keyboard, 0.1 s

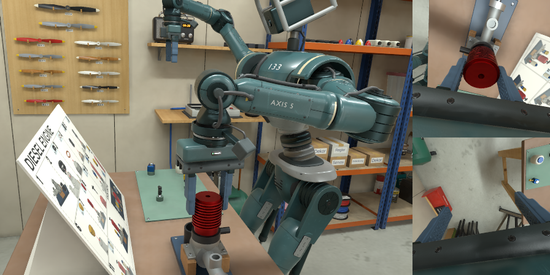R -134 35 1284, 0 100 0, 29 0 -96, 110. L 15 267 533, -1 100 3, -93 1 -37, 53. Base. Camera 403, 1 26 97, 100 -5 0

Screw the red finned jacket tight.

L> e2 x6
